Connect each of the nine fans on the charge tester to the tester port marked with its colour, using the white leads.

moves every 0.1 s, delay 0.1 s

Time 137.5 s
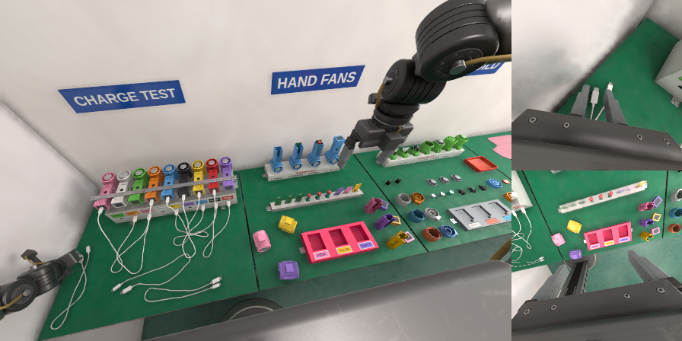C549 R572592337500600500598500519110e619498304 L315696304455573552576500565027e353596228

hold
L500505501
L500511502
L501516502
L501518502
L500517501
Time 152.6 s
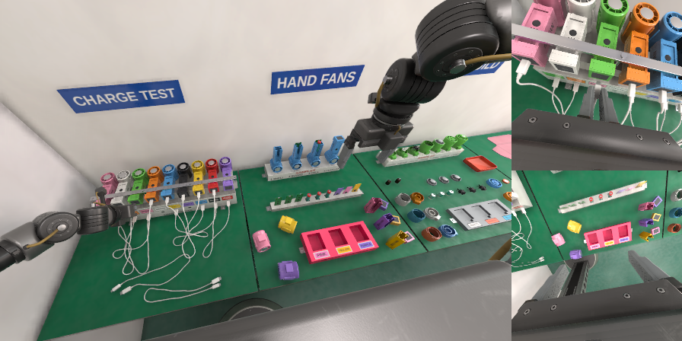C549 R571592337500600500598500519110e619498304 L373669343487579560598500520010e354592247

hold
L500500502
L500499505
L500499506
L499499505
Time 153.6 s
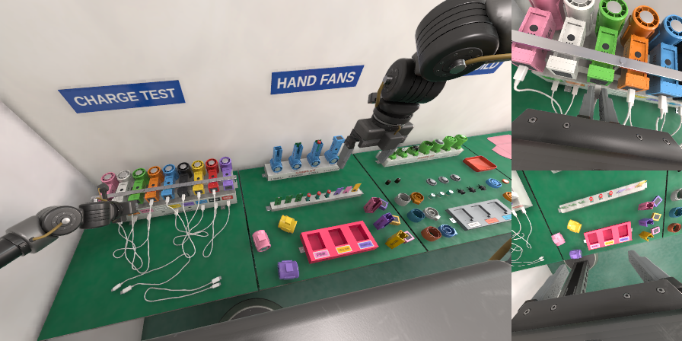C549 R571591337500600500598500519110e619498305 L373669347487580559598501520010e355592251

L496500517
R499501504 L497500518
L496500519
R499502505 L497500519
hold
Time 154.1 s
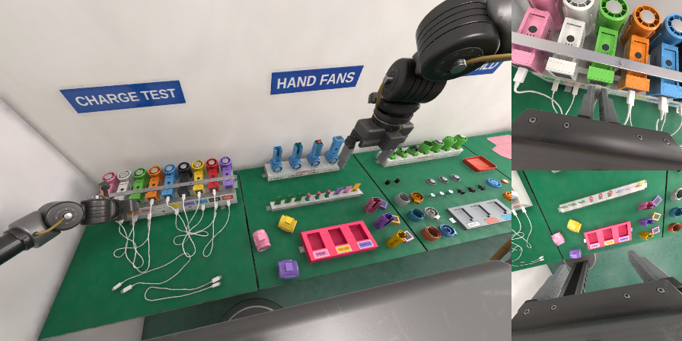C549 R571591337500600501598500519110e618498306 L372669349487581558598501520010e356592254

hold
hold
L498500511
R498502506 L499500505
L500500501
L501500499
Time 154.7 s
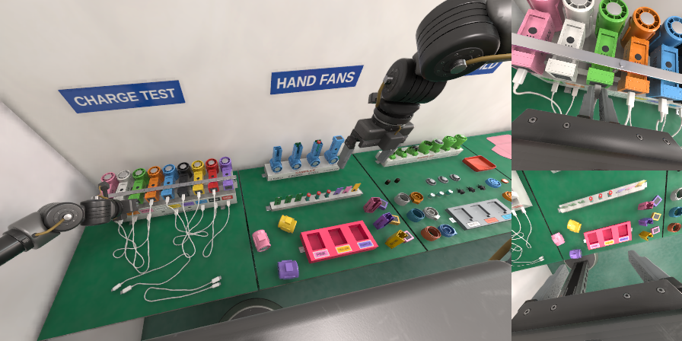C549 R572591337500600500598500519110e619498305 L372669348487580559598501520010e356592252

R500500500
R500499499500499500500 L501500499
hold
hold
hold
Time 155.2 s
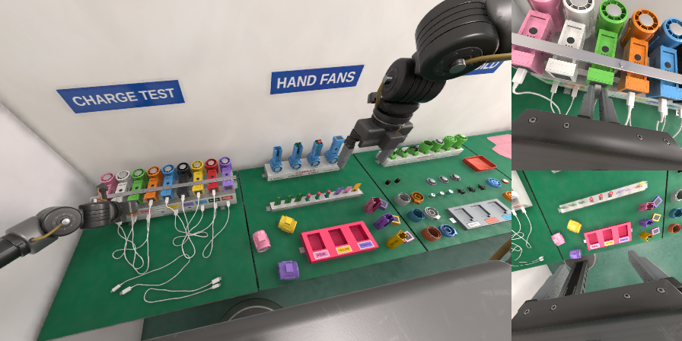C549 R571591337500600500598500520110e619498304 L372669347487579560598501521010e355592250

L501499498500500500523
hold
R501500499 L501499498
hold
hold
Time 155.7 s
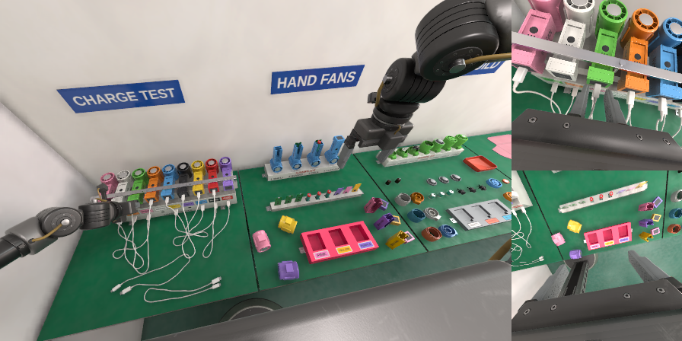C549 R571591337500600500598500520110e619498304 L373669346487579560598501521033e355592249

hold
L500500498
L501498493
L503495484
L504493473
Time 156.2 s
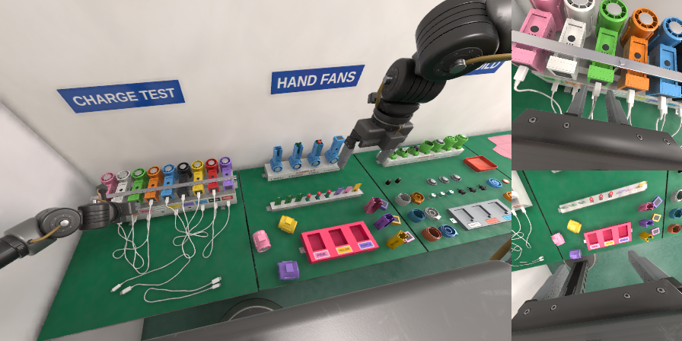C550 R572592336500600500598500520110e619498303 L373668345487579560598500521033e355592248

L506493461500499500500
L507493451500497500500
L507497446501491500500
L506501445501483500500e493494473
L505505449501476500500e499502482
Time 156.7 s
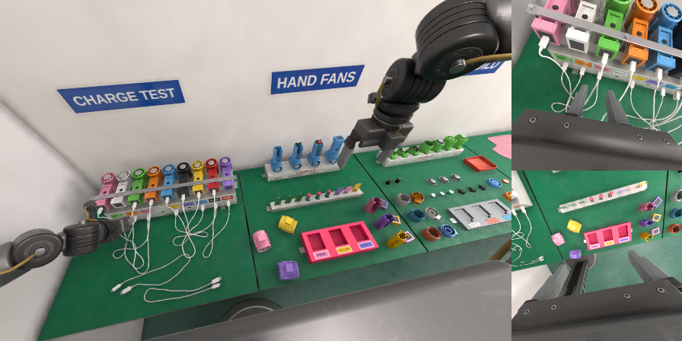C549 R572591337500600500598500520110e619498304 L376665325483578560596501527033e349587234

L504508453501473500500e503510488
L502511457501472501500e507517492
L502513461501471501500e512526492
L501514466501470501500e519538484
L500516467501469501500e525544480
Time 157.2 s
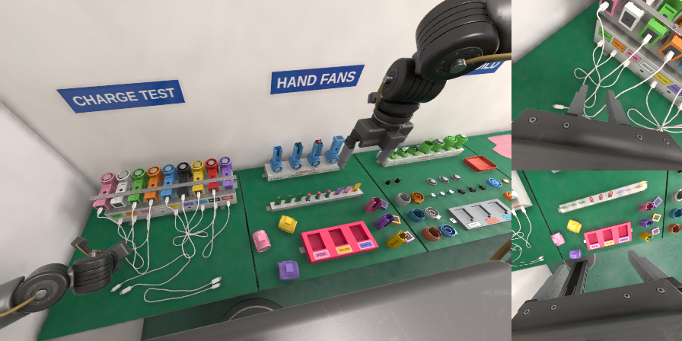C550 R571591337500600500598500520110e619498304 L378669300457577547574500568033e351593227

L499517466500469502500e526541484
L499517470501469502500e525535491
L499519474501468502500e525532495
L499521476500468502500
L498522478500469502500
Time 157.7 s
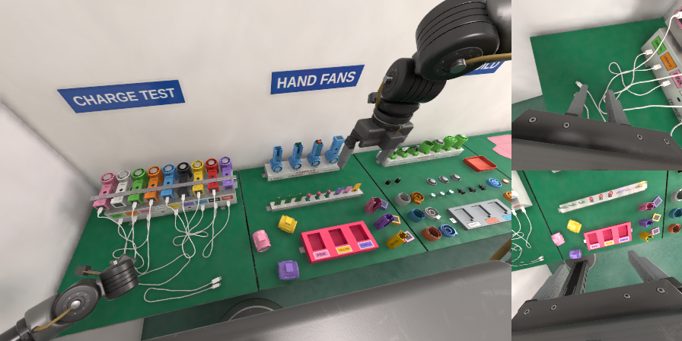C549 R572591337500600500598500520110e619498304 L378679283435575514520499598033e367615219

L498524481500469502500
L498525485500473502500
L498525491500480501500
L498522497500488501500
L498516502500494500500
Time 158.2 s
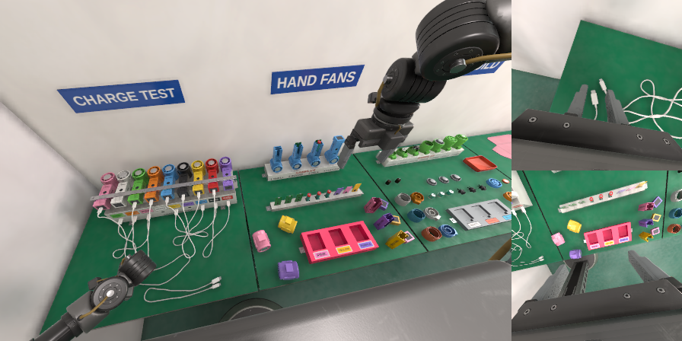C549 R572591337500600500598500520110e619498304 L377691275434573484476500597033e377625220

L499510504
hold
L500501501
hold
hold
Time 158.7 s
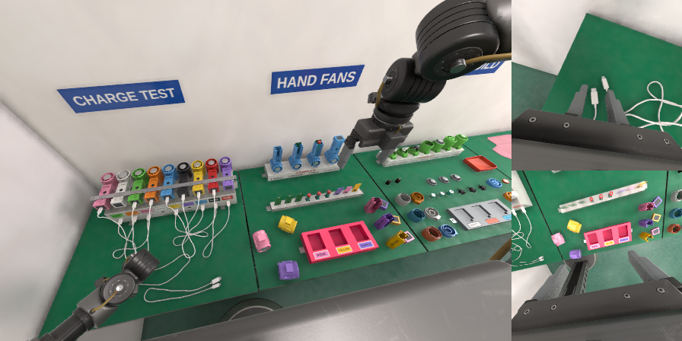C549 R572591337500600500598500520110e619498304 L377696276435573480471500596033e380627222

L499505501
L499512502500501500500
L500517502
L500518501
L500517500
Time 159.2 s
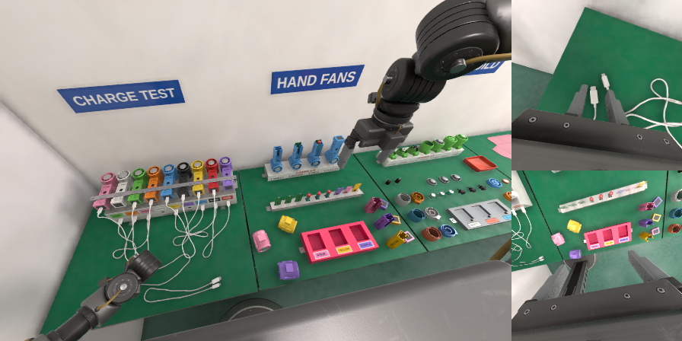C549 R572591337500600500598500520110e619498304 L377702277435573481472500596033e382629224

L500513500
L500509500
L500506500
hold
hold
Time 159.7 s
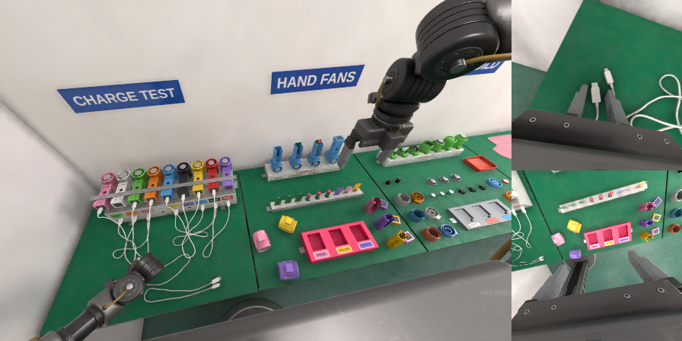C549 R572591337500600500598500520110e619498304 L376706277435573481472500596033e384630225

hold
L500500500500500501467
hold
L500500500500500500500
hold
hold
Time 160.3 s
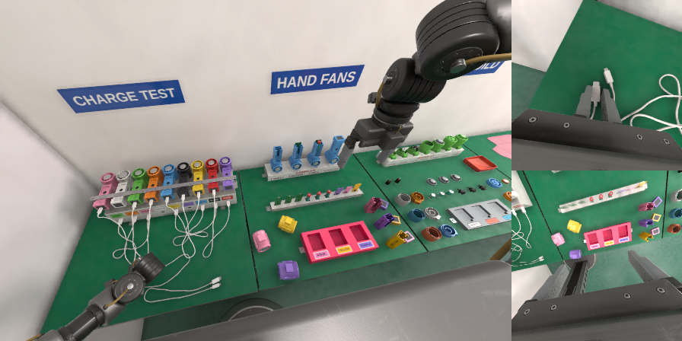C549 R572591337500600500598500520110e619498304 L376706277434573481472500596014e384630225

hold
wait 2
L500495500
L501489502500501500500
L502481506500505500500
L503475511500511500500
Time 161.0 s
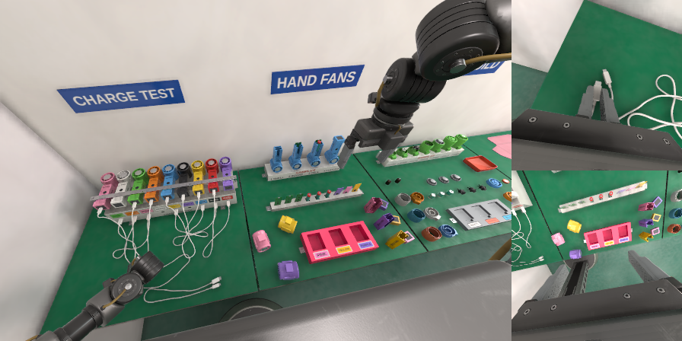C549 R572591337500600500598500520110e619498304 L377703277434573482473500596013e383629225

L504474520500518500500
L507476528499524500500
L509480534499528500500
L510484537500530500500
L510488540501531500500
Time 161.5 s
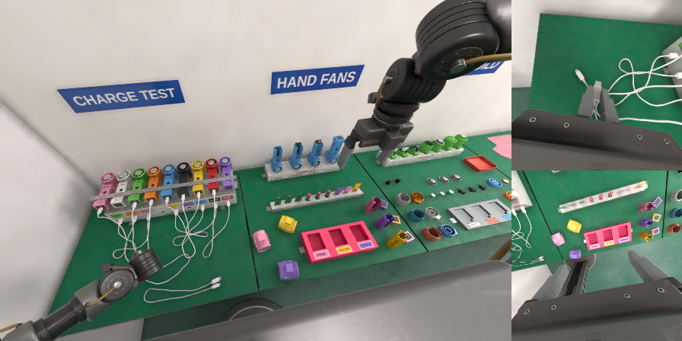C549 R572591337500600500598500520110e619498304 L380691291432573508512500599013e374622229

L511492541500531500500
L511495541500530500500
L512498542500530499500
L510500542499530499500
L510503542499530500500e496462547
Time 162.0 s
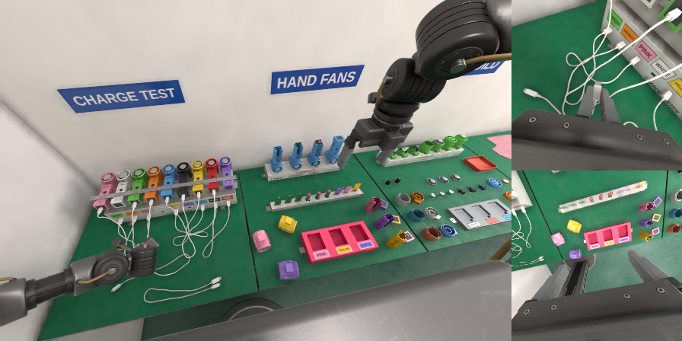C549 R572591337500600500598500520110e619498304 L386688315449573546567500574013e363601255

L509504543500530500500e501469540
L508506543500529500500e504478530
L508509543500528500500e507489521
L507512542500525500500e508499512
L505514537500520499500
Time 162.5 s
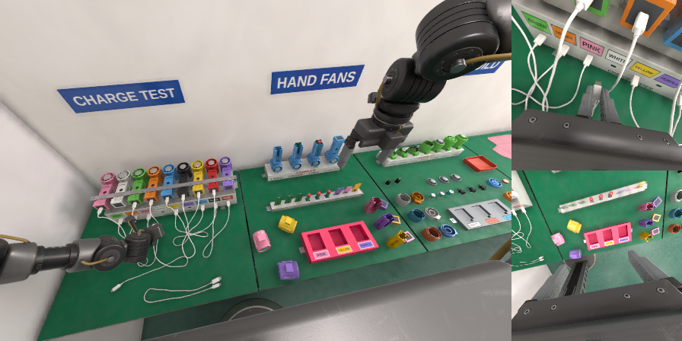C549 R572591337500600500598500520110e619498304 L390692338477572565595501532013e365592270

L503515530500513499500
L501513520500506500500
L500509512500502500500
L499504505
hold
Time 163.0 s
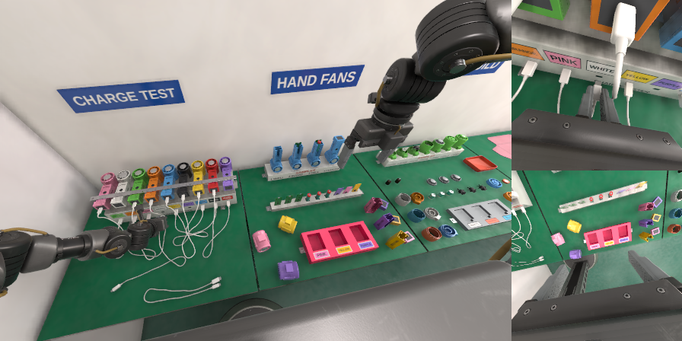C550 R572592337500600500598500520110e619498304 L390698347486573567598500520013e370595273

hold
L501500500
hold
hold
L499501502
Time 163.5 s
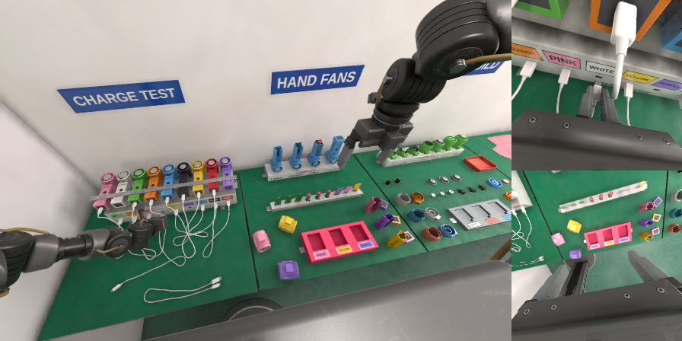C549 R572591337500600500598500520110e619498304 L390698348486573567598500520013e370596273

L499501505
L499501506
L499500506
L498500506
L498499507
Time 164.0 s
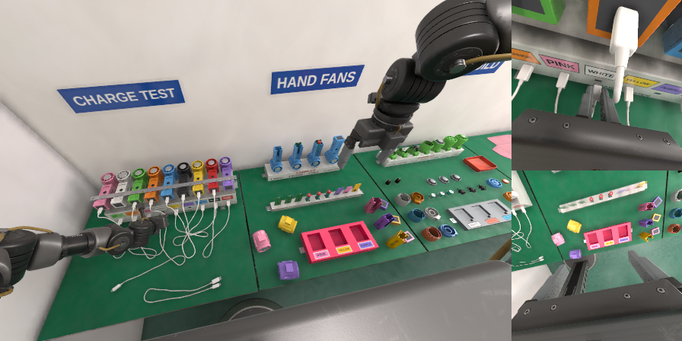C549 R572591337500600500598500520110e619498304 L390698350486573567598500520013e371596274

L498500509
L497500513
L497500515
L496501517
L496501517
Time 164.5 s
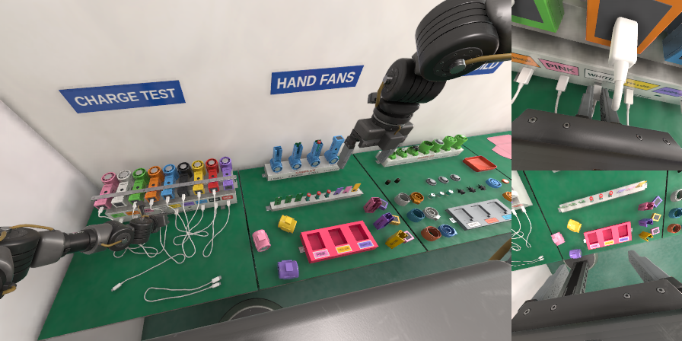C549 R571591337500600500598500520110e618498305 L389698353486574566598500520013e372596277

L497501519
hold
L497501518
hold
hold
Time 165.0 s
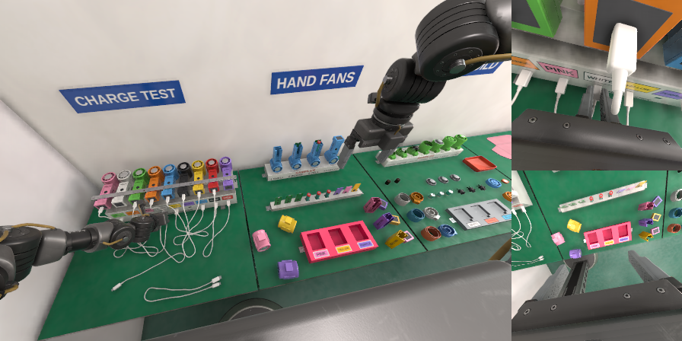C549 R571591337500600500598500520110e618498305 L389698354486573566598501520013e372596277

hold
L498501510e503499504
L499500505
L500501502
L501501500
L501500499
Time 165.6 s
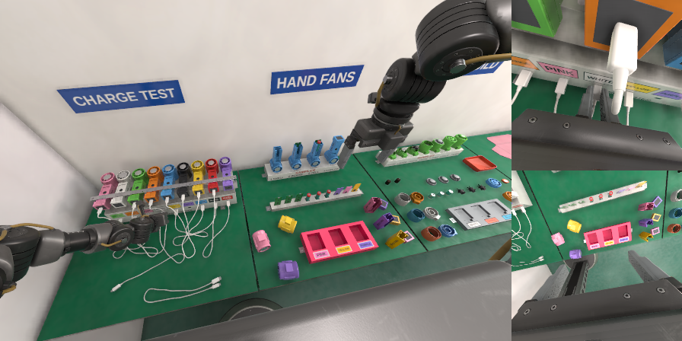C549 R572591337500600500598500520110e619498304 L389698352486573567598500520013e372596276

R499500500
L501500499
hold
hold
L500500499499500500511
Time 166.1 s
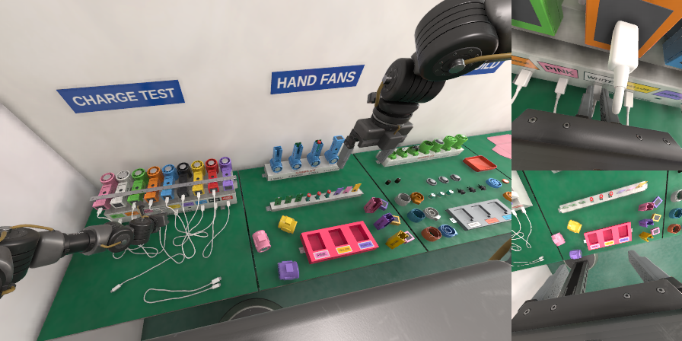C550 R571591337500600500598500520110e619498304 L389698352486572568598500521013e372596275

R501500499 L501500499
hold
hold
L500499498
L501497494
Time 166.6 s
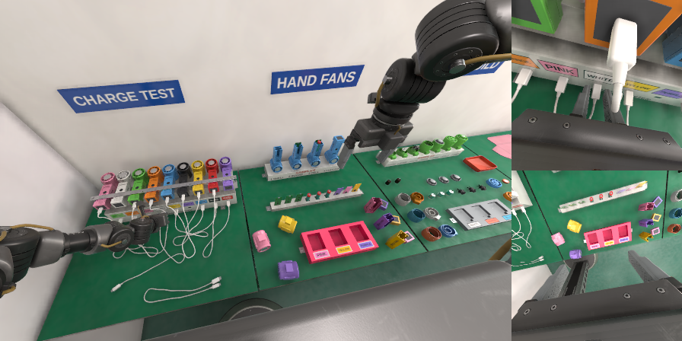C549 R571591337500600500598500520110e619498304 L390698351486573567598500521024e372596275

L501492485
L501487474e483489488
L500485463500497500500e480488483
L498483453500492500500e479490477
L494484449500485500500e481494475
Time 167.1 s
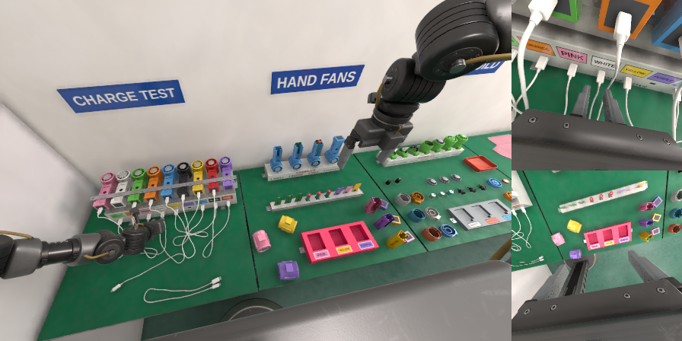C549 R571591337500600500598500520110e619498304 L390692339484573566597500523024e365592270

L492487450499477500500e487501477
L490491454499472499500e493508479
L489494458499469499500
L489496463499470499500
L491497471499474500500
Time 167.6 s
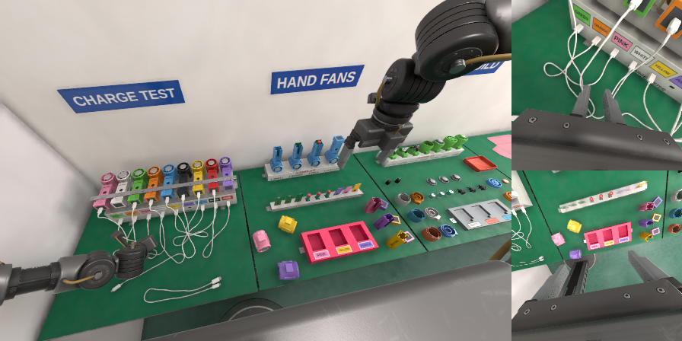C550 R571592337500600500598500520110e619498304 L386687313456575550574500567024e359596254

L491498476499477500500
L491499477500477500500
L489498476500475499500
L488499474500472499500
L487500472500469499500
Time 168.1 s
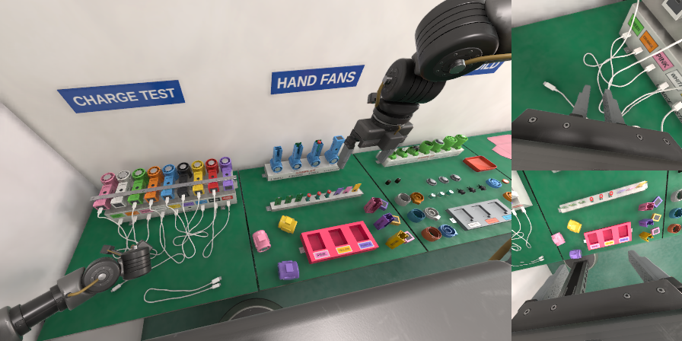C549 R571592337500600500598500520110e619498304 L381686301441576528543500590024e365612235

L487501472500467499500
L486502472500466499500
L486504474500466499500
L486505476500466499500
L487506477500467499500
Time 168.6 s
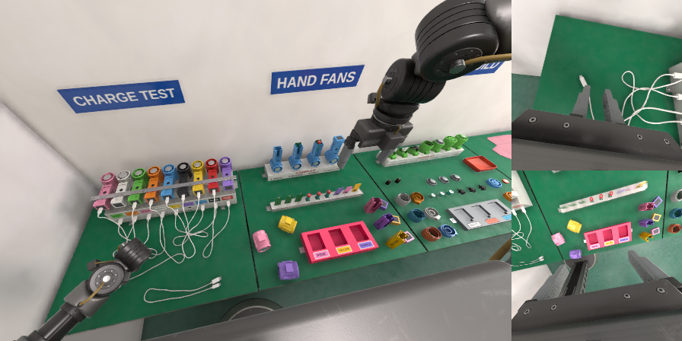C549 R571592337500600500598500520110e619498304 L374687286438578490485500599024e379626222

L487508480501467499500
L488510483501469499500
L489512488501475500500
L491513494501483500500
L493513499500491500500
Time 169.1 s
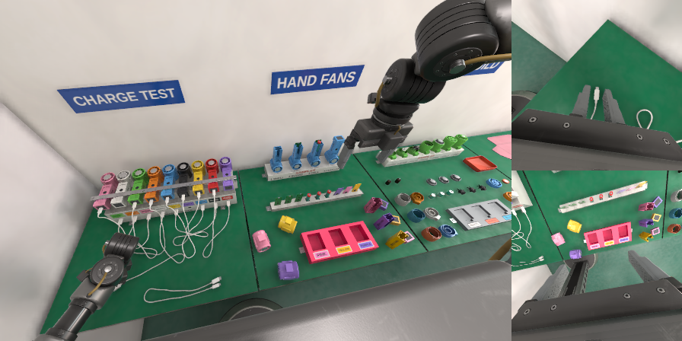C549 R571592337500600500598500520110e619498304 L368693277452579461437500578024e389633223

L496511503
hold
L499501501
hold
hold
L500501500
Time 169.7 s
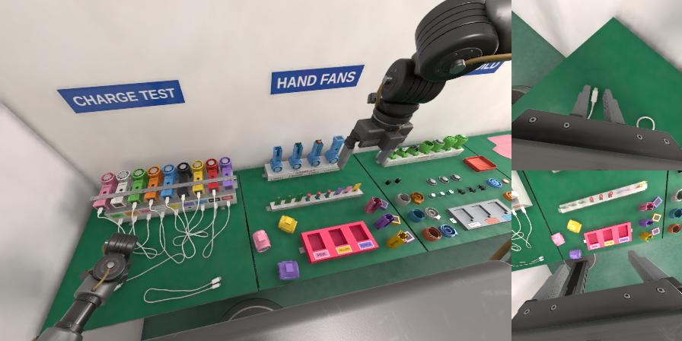C549 R571592337500600500598500520110e619498304 L366696278454579459433500575024e391634225

L500506501
L500511501
L500515501500499501500
L500517501
L500516501
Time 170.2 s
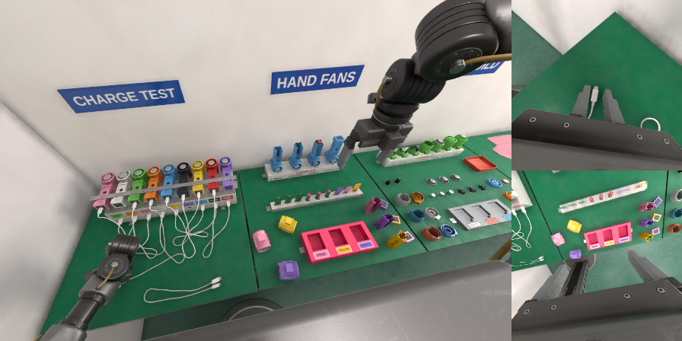C549 R571592337500600500598500520110e619498304 L366701278454578458433500574024e392634227

L500514500
L500509500
L500505500
L500502500
hold
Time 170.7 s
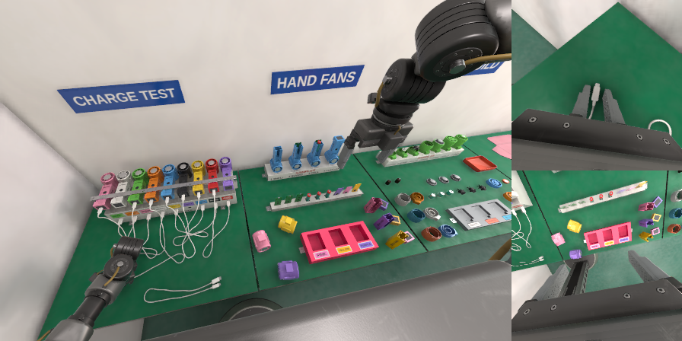C549 R571592337500600500598500520110e619498304 L366706278454578458433500574024e394635229

hold
L500500500501500500476
hold
L500500500500500500500
hold
hold
